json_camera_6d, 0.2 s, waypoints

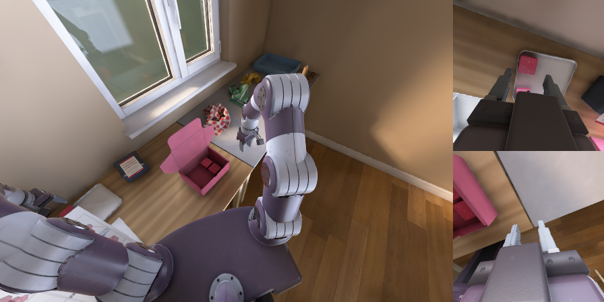R 99 -22 776, 0 58 81, 77 -52 37, 40. L -697 233 605, -17 50 85, 49 -71 51, 68. Base. Camera 1519, 0 -59 -81
{"right": {"position": [0.099, -0.022, 0.776], "rotation": [-0.634, -0.628, 0.452, 0.773, -0.517, 0.367], "gripper": 0.040}, "left": {"position": [-0.697, 0.233, 0.605], "rotation": [-0.857, -0.501, 0.122, 0.487, -0.708, 0.512], "gripper": 0.068}, "base": [0.000, 0.000, 0.000]}

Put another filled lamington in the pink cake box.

{"right": {"position": [0.099, -0.022, 0.776], "rotation": [-0.634, -0.627, 0.452, 0.773, -0.517, 0.366], "gripper": 0.040}, "left": {"position": [-0.701, 0.241, 0.621], "rotation": [-0.847, -0.517, 0.126, 0.502, -0.698, 0.511], "gripper": 0.068}, "base": [0.000, 0.000, 0.000]}
